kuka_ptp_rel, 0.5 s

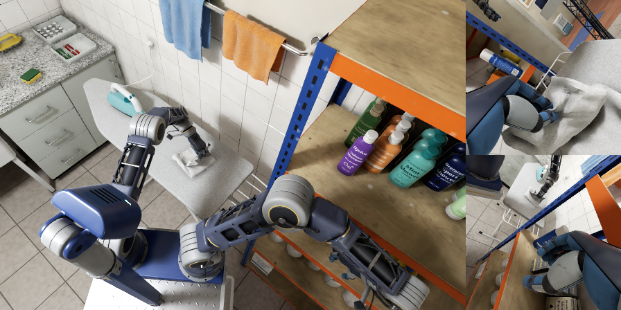R joints 76 30 -41 90 38 100 -153, 167 -547 1249, 0 0 -100, 86 50 0, 37, tips 12 14 105, 18 64 105, 3 65 105, -11 64 102. L joints -8 69 2 67 41 81 -145, 685 -63 964, -15 -21 -97, 66 70 -26, 0, tips 13 -30 104, 17 -40 105, 4 -38 105, -11 -38 102. Torso joints 692. Camera -32 -202 2106, 54 -1 -84, 7 -100 6

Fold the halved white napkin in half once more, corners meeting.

R: GRIP(37.4)
L: PTP_REL {A1 2.50, A2 8.26, A3 -0.42, A4 -11.28, A5 -1.76, A6 3.81, A7 0.23}
